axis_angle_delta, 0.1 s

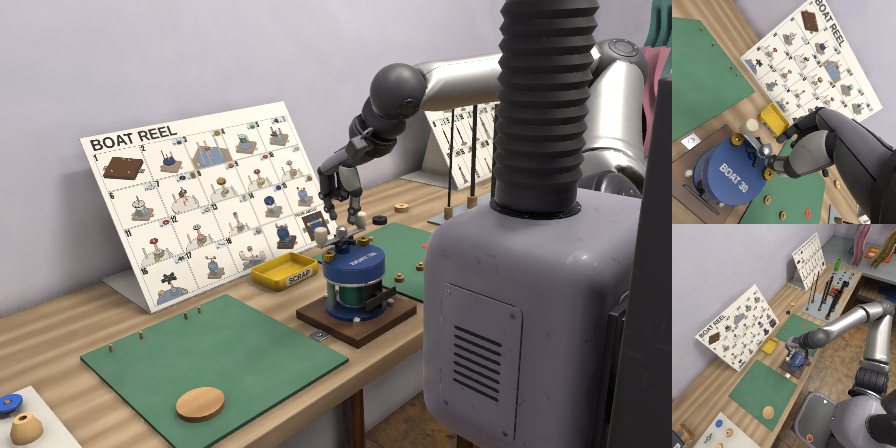R 407 -129 153, -1 -1 -100, 100 7 -1, 12, tips 12 22 105, 13 56 106, 5 37 63, -8 33 56. Base. Camera -158 409 429, 69 -64 -35, -69 -72 -5

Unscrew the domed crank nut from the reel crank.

position: 0.0 -0.1 0.1; rotation: 0.01 -0.01 -1.00 32.0; gripper: 1.2; thumb: 0.0 0.0 0.0; index: 0.0 0.0 0.0; middle: 0.0 -0.1 -0.1; ring: 0.0 0.0 0.0
base: 0.0 0.0 0.0
